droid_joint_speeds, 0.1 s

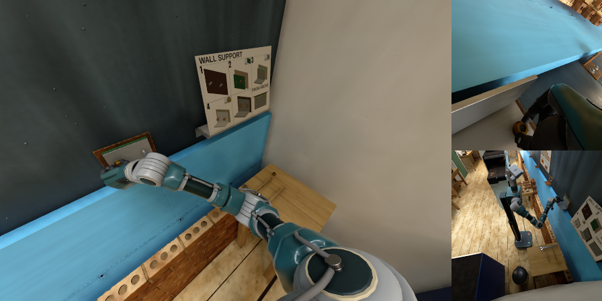R joints 43 17 -42 106 30 -57 -97, 641 69 1155, 99 12 -9, -15 85 -51, 5, tips 15 31 124, 16 59 125, 7 44 66, -10 40 58, -21 40 53. Torso joints 810. Base. Head -32 40. Camera 127 -48 1541, 65 -40 -65, -53 -85 0

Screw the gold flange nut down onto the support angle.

[-0.76, -0.28, 0.53, -0.13, 0.32, 1.47, 0.51, 1.00, 0.000, 0.000, 0.000, 0.000, 0.000, 0.000, 0.000, 0.000, 0.000, 0.000, 0.000, 0.000, 0.000, 0.000, 0.000, -0.001, 0.000, 0.000, 0.00, 0.00, 0.00]
